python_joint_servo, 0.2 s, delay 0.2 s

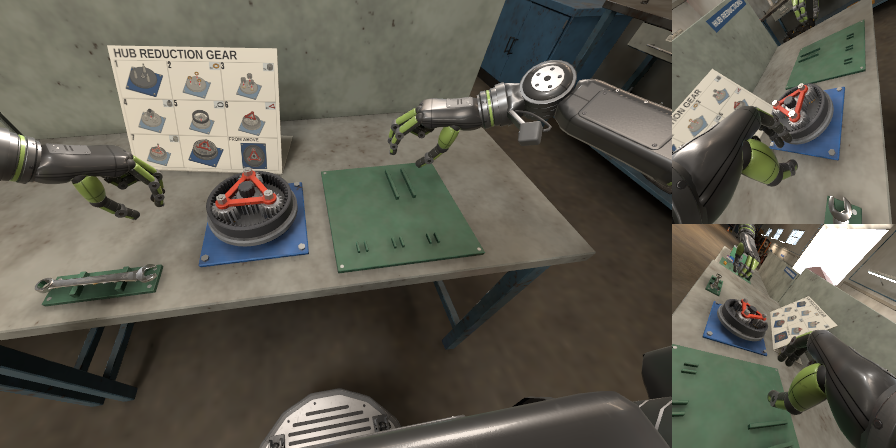R joints 91 66 -88 93 137 -49 -56, 518 -223 164, 17 37 -91, 38 83 41, 45, tips 15 17 125, 24 77 125, 7 77 125, -10 40 66, -21 39 59. L joints 53 64 -32 106 98 -75 -20, 464 261 152, 5 -13 -99, -58 80 -13, 26, tips 15 -27 124, 23 -67 126, 6 -67 125, -10 -40 66, -21 -39 59. Torso joints 350. Base. Head -9 50. Camera 98 -12 484, 63 -10 -77, -16 -99 0
right.servo_j([1.594, 1.154, -1.532, 1.616, 2.399, -0.862, -0.979])
right.gripper.move(0.045)
right.move_thumb(0.015, 0.017, 0.125)
right.move_index(0.024, 0.077, 0.125)
right.move_middle(0.007, 0.077, 0.125)
right.move_ring(-0.010, 0.040, 0.066)
right.move_little(-0.021, 0.039, 0.059)
left.servo_j([0.932, 1.117, -0.563, 1.844, 1.719, -1.315, -0.346])
left.gripper.move(0.026)
left.move_thumb(0.015, -0.027, 0.124)
left.move_index(0.023, -0.067, 0.126)
left.move_middle(0.006, -0.067, 0.125)
left.move_ring(-0.010, -0.040, 0.066)
left.move_little(-0.021, -0.039, 0.059)
torso.move(0.350)
base.move(0.000, 0.000, 0.000)
head.move(-0.157, 0.874)

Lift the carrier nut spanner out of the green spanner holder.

right.servo_j([1.593, 1.152, -1.533, 1.613, 2.399, -0.863, -0.979])
right.move_index(0.024, 0.077, 0.126)
right.move_ring(-0.010, 0.040, 0.065)
left.servo_j([0.743, 1.399, -0.547, 2.019, 1.548, -1.106, 0.075])
left.move_middle(0.006, -0.068, 0.125)
left.move_ring(-0.010, -0.040, 0.065)
